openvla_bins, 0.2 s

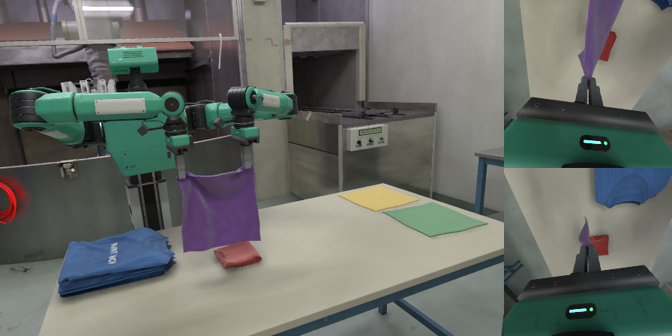R -212 19 1010, 7 97 25, -42 -20 88, 4. L -17 -11 1077, 6 97 23, -44 -18 88, 4. Base. Camera 1383, -7 -97 -23

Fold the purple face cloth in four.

142 123 148 128 131 130 11 146 123 149 129 132 129 10 128 128 128
